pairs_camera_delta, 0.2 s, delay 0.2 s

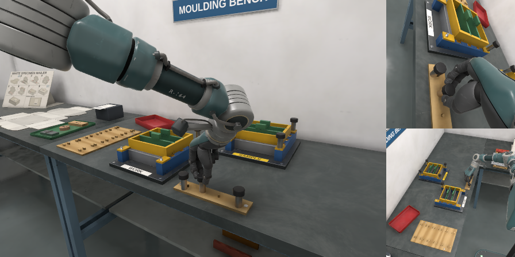R 23 122 587, 3 95 31, -42 -27 87, 20, tips 15 30 124, 24 65 125, 6 65 125, -10 40 64, -21 39 58. Base. Camera 347, -3 -95 -30

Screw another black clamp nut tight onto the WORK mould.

position x=-1 y=-17 z=-5 rotation rx=-0.1 ry=-0.3 rz=+0.0 grip=-15 thumb thumb_x=+2 thumb_y=+21 thumb_z=-7 index index_x=-1 index_y=-8 index_z=-2 middle middle_x=+0 middle_y=-9 middle_z=-4 ring ring_x=+0 ring_y=+0 ring_z=-4 little little_x=+1 little_y=+1 little_z=-3 | base forward=+0 left=+0 turn_left=+0.0
